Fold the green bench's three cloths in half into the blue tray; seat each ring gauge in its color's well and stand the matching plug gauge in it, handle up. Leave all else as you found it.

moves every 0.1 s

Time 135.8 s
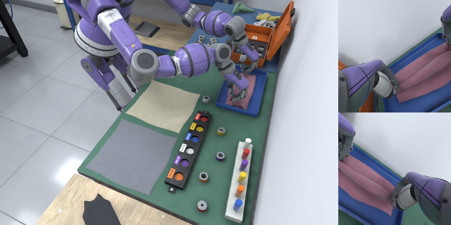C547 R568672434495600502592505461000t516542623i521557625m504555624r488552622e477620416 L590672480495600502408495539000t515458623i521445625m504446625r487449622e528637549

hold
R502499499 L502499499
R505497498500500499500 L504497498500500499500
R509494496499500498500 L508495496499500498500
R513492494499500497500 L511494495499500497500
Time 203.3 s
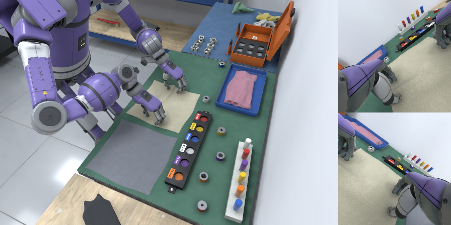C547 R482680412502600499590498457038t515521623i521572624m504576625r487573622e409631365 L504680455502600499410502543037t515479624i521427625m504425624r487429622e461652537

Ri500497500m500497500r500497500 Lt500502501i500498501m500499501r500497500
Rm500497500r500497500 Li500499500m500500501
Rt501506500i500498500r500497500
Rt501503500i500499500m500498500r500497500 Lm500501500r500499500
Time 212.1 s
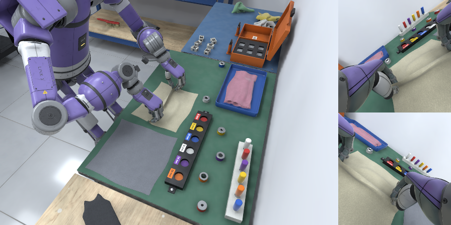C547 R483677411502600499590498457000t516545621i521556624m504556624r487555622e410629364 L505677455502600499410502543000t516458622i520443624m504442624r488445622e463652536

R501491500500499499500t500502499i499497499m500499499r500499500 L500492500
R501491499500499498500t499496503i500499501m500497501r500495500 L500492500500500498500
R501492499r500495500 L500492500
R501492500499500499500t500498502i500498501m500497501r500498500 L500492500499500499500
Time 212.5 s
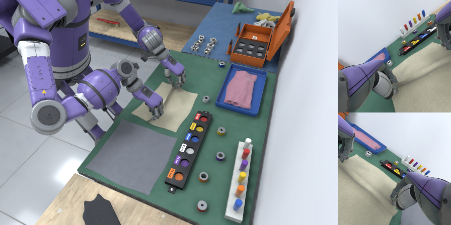C547 R484673410504600499590496458000t515542624i521556625m504554625r487551622e410628363 L505673454504600498410504543000t516458622i520443624m504442624r488445622e464651536

R501494500t500501501i500496501m500496500 L501493500499499499500
R501497500i500496500m500497500
Rt500503499i500498499
Rt501507498i500496498m500498499
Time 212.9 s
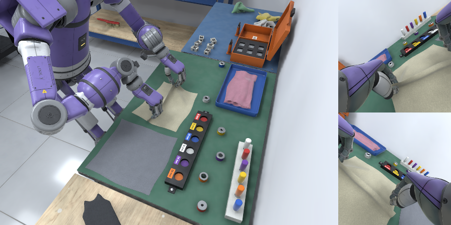C547 R484671410505600498590495458000t515542625i521553626m504551626r487551622e411628363 L505671454505600498409505542000t516458622i520443624m504442624r488445622e464651535

R500500500 L500500500
Rt501505499i500497499
Ri499497499
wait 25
Rt500503498i500497499
hold
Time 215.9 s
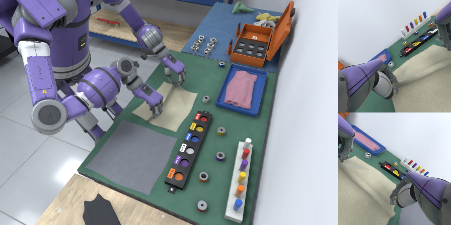C547 R484671410505600498590495458000t515543624i521554626m504550625r487551622e411628363 L505671454505600498409505542000t516458622i520443624m504442624r488445622e464651535

Rt500504498
Rt501503499
R500500501t501500500i500500499m500502500r500503500 L500502500
R499500501500501501500t500496500i500502500m500505500r500505500 L500503500
R499501502t500490500i500508500m500508499r500508499 L500504500
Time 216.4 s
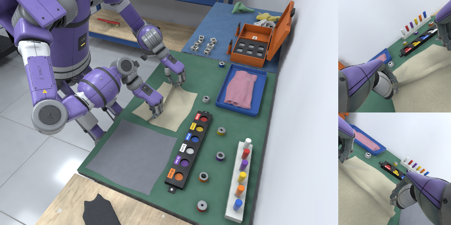C547 R484671411504600498590495457000t515542624i521554625m504552625r487554622e411628364 L505672454505600498409505542000t516458622i520443624m504442624r488445622e464651535

R499501502501501501500t500495500i500503500m500505500r500504500 L500503500500501501500
R499501501501501501500t500492500i500506500m500508500r500507500 L500504500
R499500501t500496500i500503500m500505501r500504500 L500503500t500497499
R499500501500501501500t500491500i500508500m500509500r500509500 L500504500
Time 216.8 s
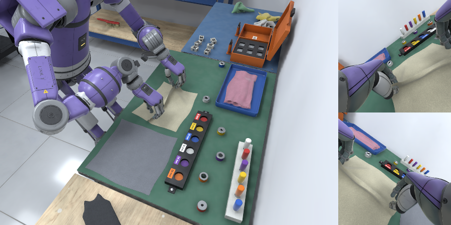C547 R484672411503600499590497456013t515533624i521561625m504561625r487561621e412629364 L505673454504600498410505543000t516458622i520443624m504442624r488445622e464651536

R499500502t500496500i500504500m500503500r500504500 L500503500501501500500
R500501501501501501500t500493500i500507500m500507500r500507500 L500504501
R499501501t500497500i500503500m500503500r500503500 L500503500
R499500502500501501500t500492500i500508500m500508500r500508500 L499504500500500501500
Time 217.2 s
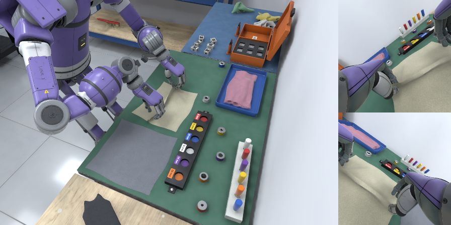C547 R483672412501600500589498455027t515526624i521568625m504568625r487569622e412629365 L505675455504600499410504544000t516458622i520443624m504442624r488445622e463651536

R499502502500501501500t500492500i500507500m500507500r500507500 L499503500
R500506501
R500510500
R500510500
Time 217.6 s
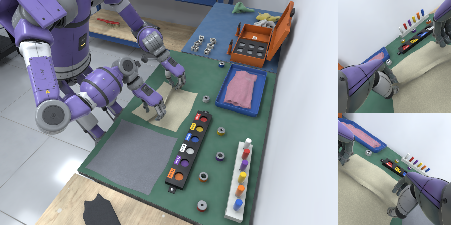C547 R483674412501600500589499454041t514519624i521575625m503575625r487576622e412630365 L505676455503600499410503544000t516458622i520443624m504442624r488445622e463651536

R500510500
R500508500
R500507500
R500506500
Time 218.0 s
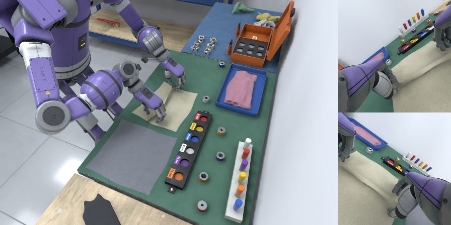C547 R483677412501600500589499454042t514518624i521575625m503575625r487576622e411631366 L505676455503600499410503544000t516458622i520443624m504442624r488445622e463651536

R500506500
R500506500
R500505500
R500503500
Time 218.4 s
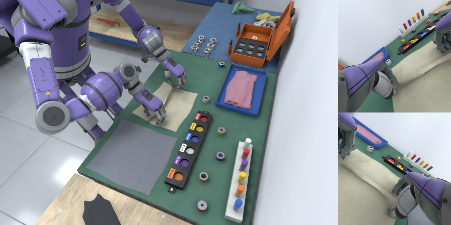C547 R483680412501600499589499454042t514518624i521575625m503575625r487576622e411632367 L505676455503600499410503544000t516458622i520443624m504442624r488445622e463651536

Rt501502500i500499500m501499500r500498500
Rt501503500r500494500
Rt501508500i500496500m500498500
Rt501512498i500494499m500497499
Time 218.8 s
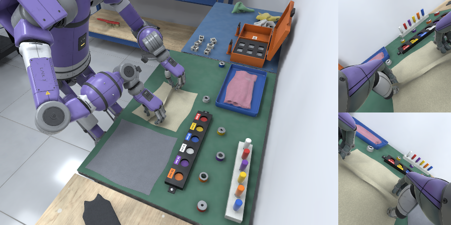C547 R483680412501600500589499454040t514519624i521574625m504574625r487571622e411632367 L505676455503600499410503544000t516458622i520443624m504442624r488445622e463651536

Rt501512498
Rt502512498i500495499m500497500r500498500
Rt501508499m500497500
R499501500i500496500r500497500
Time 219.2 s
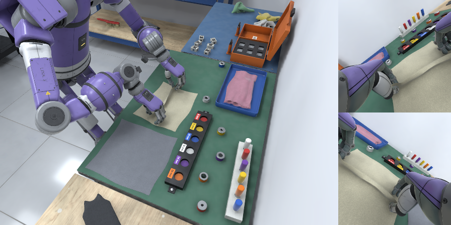C547 R483680412501600500589499454023t516531622i521568624m504570624r487568622e411632367 L505676455503600499410503544000t516458622i520443624m504442624r488445622e463651536

Rt500501500m500498500r500497500
Rt500502500i500496500m500497500r500497500
hold
Rt500503500i499494499m500497500r500498500
Rt500503500r500498500
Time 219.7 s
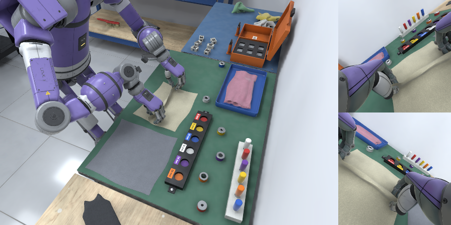C547 R483680412501600499589499454018t516534622i521567625m504567624r487565622e411632367 L505676455503600498410503544000t516458622i520443624m504442624r488445622e463651536

Rt500503500i500494499m500497500r500498500
Rt500503499i500495499r500498500
Rt500503499i500495499m500497500r500498500
Ri500495499r500497500
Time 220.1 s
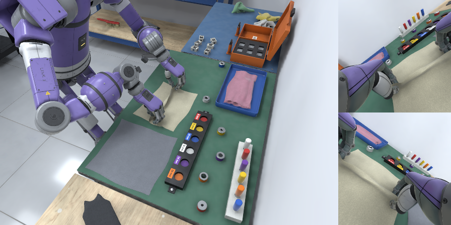C547 R483680412501600499589499454011t516538622i521563624m504564624r487562622e410632367 L505676455503600499410503544000t516458622i520443624m504442624r488445622e463651536

Rt500502500m500498500
hold
Ri500498500m500497500r500499500
Rt500502500r500499500
hold
Rt500502500i500498500m500496500r500498500
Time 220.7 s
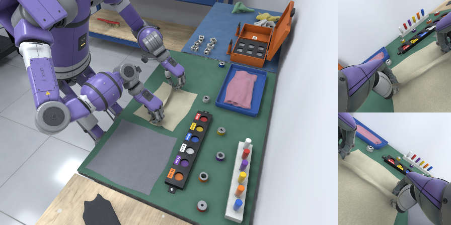C547 R483680412501600499589499454005t516541622i521558624m504563625r487559622e411632367 L505676455503600499410503544000t516458622i520443624m504442624r488445622e463651536

hold
Rt500502499m500496499r500498500
Rt500503499i500498499m500495499r500498500
hold
hold
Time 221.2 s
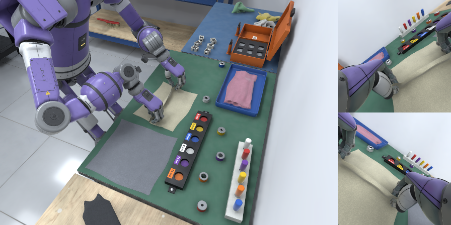C547 R483680412501600499589499454002t516541622i521557624m504560625r487556622e410632367 L505676455503600499410503544000t516458622i520443624m504442624r488445622e463651536

Ri500498500
Ri500497500
hold
Rt500503499r500499500
Rt500504499m500497499
Ri500497499
hold
Rr500499500
hold
R499500500i499496499
R500498500 L500498500
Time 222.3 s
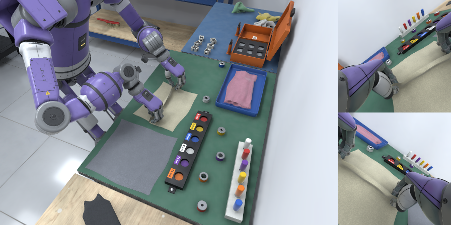C547 R483680412501600499589499454001t516541622i521557624m504558624r487554622e410632367 L505676455503600499410503544000t516458622i520443624m504442624r488445622e463651536

R501496500500499499500 L501497500
R502493500t500504499 L501496500
R502491499499499499500m500498500 L500496500500500499500
R502490499499500499500 L500495500
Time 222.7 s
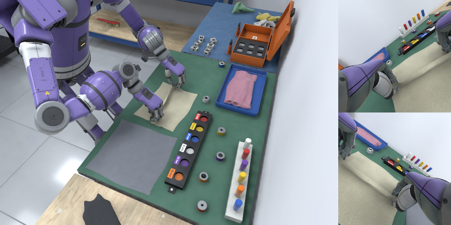C547 R483677412502600499589498455000t516542622i520556625m504558624r487554621e411631366 L505674455504600498410504544000t516458622i520443624m504442624r488445622e464651536

R502490499499500498500t500505499i500496499r500499500e503495497 L500495500500499499500
R502491499 L501495500
R502490499499499499500m500498499 L501494500499499499500
R503488499499499498500t500506498i500495498m500497499r500499500 L501492500
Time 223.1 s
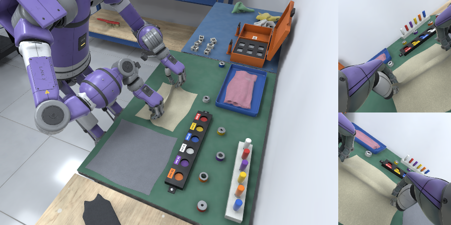C547 R484673412504600498590496456000t516542623i521557625m504557625r487553621e412630365 L505672455505600498410505543000t516458622i520443624m504442624r488445622e464651535

R504487499499499498500i500494498 L502490500499499499500
R504487499499499498500r500499500 L503488499499499498500
R505485499499499497500 L503486499499500497500
R505485498499499497500 L503486499499500497500
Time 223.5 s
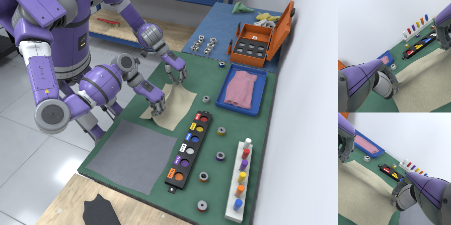C547 R486667411508600496590492457000t516542623i521556625m504557625r487552621e413628364 L506667454508600496410508542000t516458622i520443624m504442624r488445622e465651534

R505484498499499497500 L503486500499499497500
R505485499498499497500 L504486499499499498500
R506485498498499497500 L504485499499500498500
R507485498499499498500e506492496 L505486498499500498500
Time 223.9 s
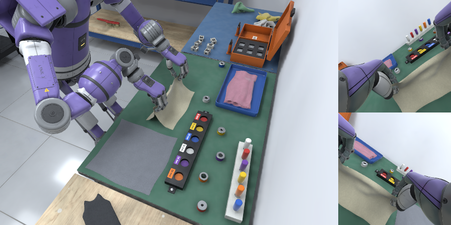C547 R489661410512599494590487459000t516542623i521556625m504557625r487552621e414627364 L508661454511599495410512541000t516458622i520443624m504442624r488445622e467650533

R508485497499499498500 L507486498499499497500
R508487497499499498500 L508486497499499497500
R509488496499499498500 L509487496499500498500
R510487496499499498500 L509488496499500498500e510495495
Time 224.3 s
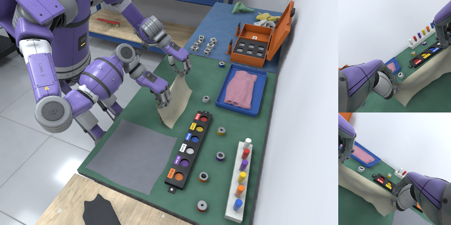C547 R492655409515599493590484460000t516542623i521556625m504557625r487552621e417624363 L511655453515599494410516540000t516458622i520443624m504442624r488445622e470649530

R511487496499500498500 L510488497499499498500
R510488497499500497500 L510488497499499498500
R510487496 L510487496499500498500
R510488496499499498500 L509488496499500498500
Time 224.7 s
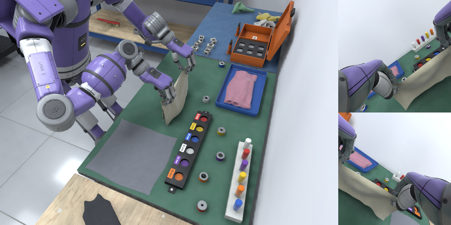C547 R497650407518598492590480461000t516542623i521556625m504557625r487552621e419622362 L516650451518598492410519539000t516458622i520443624m504442624r488445622e474647528

R509490496499499498500 L508489497499499498500
R507491497 L507491498499499498500
R505493498500500499500 L505494498
R503497499500500499500 L503497499
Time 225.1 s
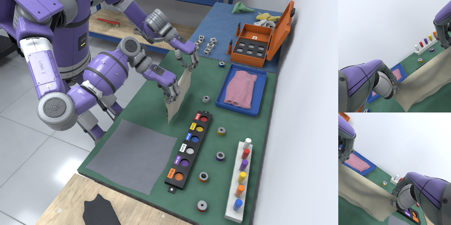C547 R500646406520598491590478462000t516542623i521556625m504557625r487552621e421620362 L519646450520598491410522538000t516458622i520443624m504442624r488445622e476646526

hold
R500500500
hold
hold
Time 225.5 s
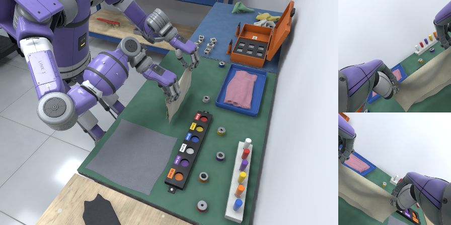C547 R500646406521597491590477462000t516542623i521556625m504557625r487552621e421620362 L519646450520598491410522538000t516458622i520443624m504442624r488445622e476646526

hold
B501503500
B503508500
B505514500
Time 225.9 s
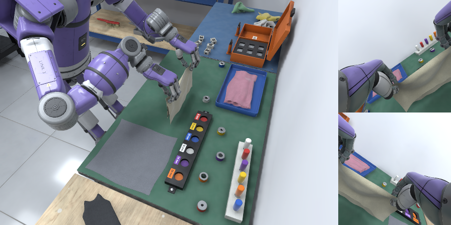C547 R501646407521597491590477462000t516542623i521556625m504557625r487552621e422620363 L520646451520598492410522538000t516458622i520443624m504442624r488445622e477646527

B507519500
B508523499
B510527499
L500500500 B511531499
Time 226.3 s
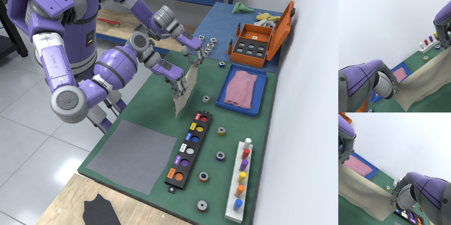C547 R508646414521597491590477462000t516542623i521556625m504557625r487552621e428620370 L526646458520598491410522538000t516458622i520443624m504442624r488445622e484646534

B512534500
B513536500
B513537499
B514538499
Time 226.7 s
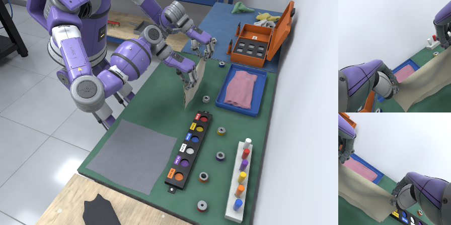C547 R518646426521597491590477462000t516542623i521556625m504557625r487552621e439620382 L537646469520598491410522538000t516458622i520443624m504442624r488445622e495646545

B513537499
B513537499
B512535499
B512533500
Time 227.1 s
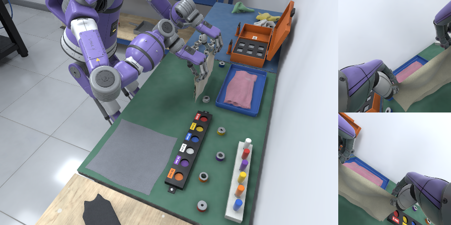C547 R529646437521597491589477461000t516542623i521556625m504557625r487552621e450620394 L548646481520598491410522539000t516458622i520443624m504442624r488445622e506646557

B511529500
B509526500
B507521499
B506516499
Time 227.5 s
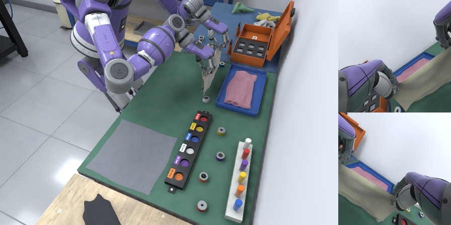C547 R538646446521597491589478461000t516542623i521556625m504557625r487552621e458620403 L557646490520598491410522539000t516458622i520443624m504442624r488445622e514646566

B504511500
B502506500
hold
hold
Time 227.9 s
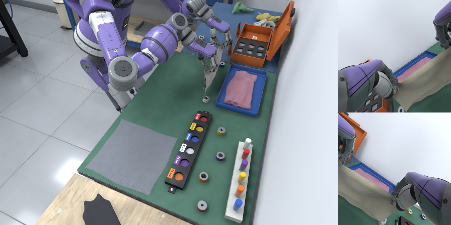C547 R540646448521597491589477461000t516542623i521556625m504557625r487552621e460620405 L559646492520598491410522539000t516458622i520443624m504442624r488445622e517646568

hold
hold
hold
hold
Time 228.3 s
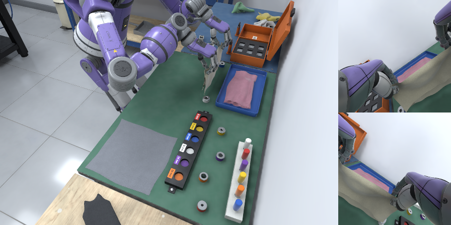C547 R540646448521597491589477461000t516542623i521556625m504557625r487552621e460620405 L559646492520598491410522539000t516458622i520443624m504442624r488445622e517646568

hold
hold
hold
hold
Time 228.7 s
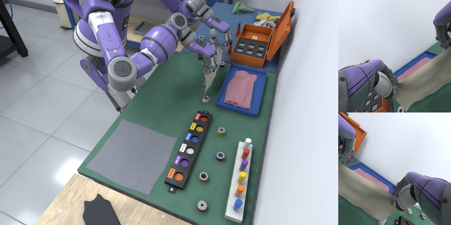C547 R540646448521597491589477461000t516542623i521556625m504557625r487552621e460620405 L559646492520598491411522539000t516458622i520443624m504442624r488445622e517646568

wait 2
R501499500 L501499500
R503499499 L503499499
R507497498 L507498499
R510496498 L509496498
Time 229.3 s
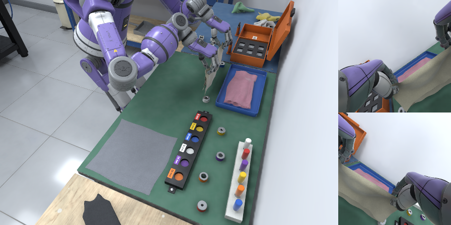C547 R541645448521597491589478461000t516542623i521556625m504557625r487552621e461620405 L560645492520598491410522539000t516458622i520443624m504442624r488445622e517645568

R513495498 L512495498
R514495497 L513495497
R514495497500499500500 L514495497
R514496496 L514496497
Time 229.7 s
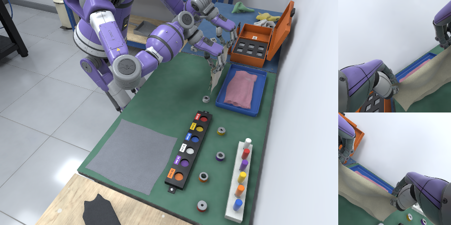C547 R546643447520597491590478461000t516542623i521556625m504557625r487552621e464619406 L565643491520598491410522539000t516458622i520443624m504442624r488445622e520644566

R514498496 L513497496
R513499495500500501500 L513499495
R513500494501500501500 L514500494500499501500
R514501494501500501500 L514501494
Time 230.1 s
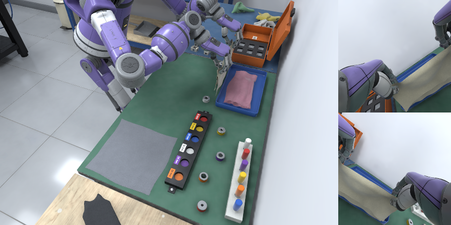C547 R552643445519598492590479462000t516542623i521556625m504557625r487552621e467618407 L571643489519598492410521538000t516458622i520443624m504442624r488445622e522642563

R512502495501500501500 L512502495501500501500
R511503496500500501500 L511503496501500502500
R509504496500500501500 L508504497
R506506497501500501500e503497500 L506506497500500501500
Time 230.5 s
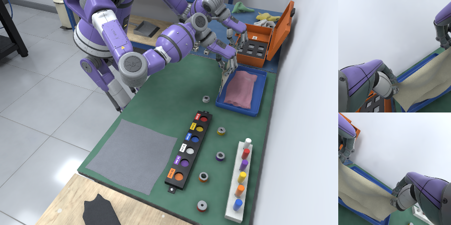C547 R557644443518598492590481462000t516542623i521556625m504557625r487552621e469618408 L576644487517598493410519538000t516458622i520443624m504442624r488445622e524641561

R504507498501500501500 L504507498501500501500
R502507499501500502500 L503507499501500501500
R502508499 L502508499500500501500
R503507499500500501500 L503508499500500501500
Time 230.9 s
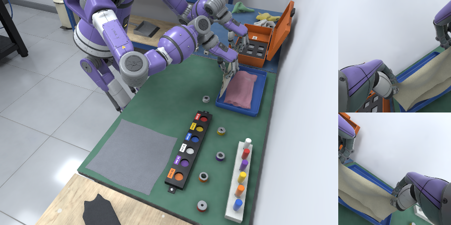C547 R558647442515599494591484461000t516542623i521556625m504557625r487552621e470618408 L577647486516599493409517539000t516458622i520443624m504442624r488445622e524641560

R504507499500500501500 L504507498501500501500
R505507498 L505506498501500501500
R506507497501500501500 L506506498500500501500
R506506497 L506506497500500501500
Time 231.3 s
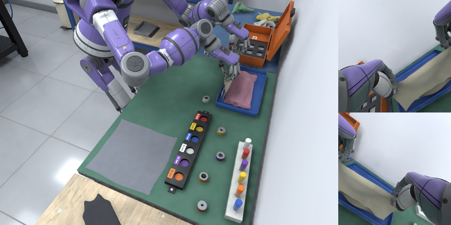C547 R560650441514599494591485461000t516542623i521556625m504557625r487552621e470619409 L579650485514599494409515539000t516458622i520443624m504442624r488445622e524641559

R506505498 L506506497
R505506498500500501500 L505507498500500501500
R503507499 L503507499
R501508500500500501500 L501507500500500501500
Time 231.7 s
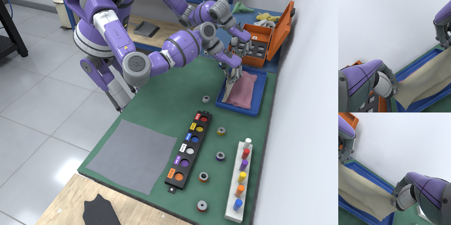C547 R562652441513599495591486461000t516542623i521556625m504557625r487552621e471619410 L581653485513599494409514539000t516458622i520443624m504442624r488445622e524641559

R500508500 L500507500501500501500
R501507499501500501500 L500508499
R503508498 L502509498500500501500
R505508497500500501500 L505509498500500501500
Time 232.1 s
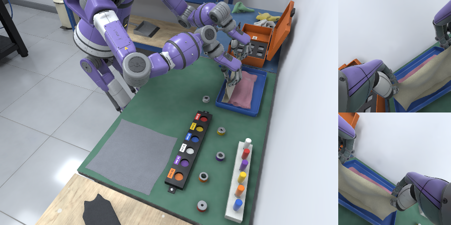C547 R563656440511599496591488461000t516542623i521556625m504557625r487552621e471620411 L581656484511599495409512539000t516458622i520443624m504442624r488445622e523642558

R507508497500500501500 L508508497501500501500
R509508497501500501500 L509508496501500501500
R510509496501500501500 L509509496
R510510495500500501500 L510510496500500501500
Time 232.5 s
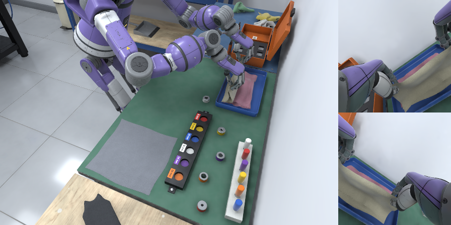C547 R566660439509599496592490461000t516542623i521556625m504557625r487552621e473621413 L585660483510599496408510539000t516458622i520443624m504442624r488445622e524641556

R510510495500500501500 L511510496500500502500
R510510496501500501500 L510510496
R509509496501500501500 L509509496501500501500
R508508497500500501500 L508508496
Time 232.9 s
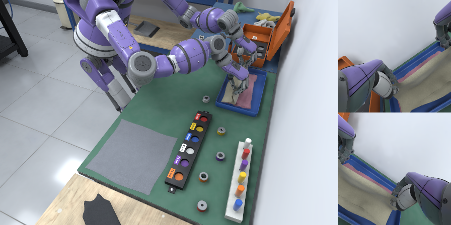C547 R570664437508600497592492461000t516542623i521556625m504557625r487552621e475622415 L589664481507600497408508539000t516458622i520443624m504442624r488445622e525640554

R506506498500500501500 L506506497
R503504498 L503504499500500501500
R501502499
hold
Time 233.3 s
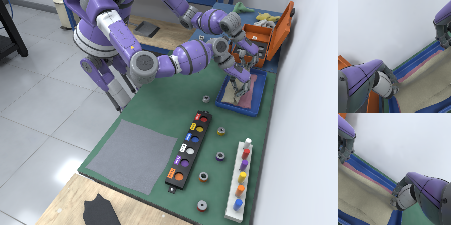C547 R572666436507600497592493461000t516542623i521556625m504557625r487552621e477622416 L591666480506600497408507539000t516458622i520443624m504442624r488445622e525640552

R500500500
hold
R501501500 L501501499
R506505498500500501500 L505505497
R510509496501500502500 L510509495501500501500
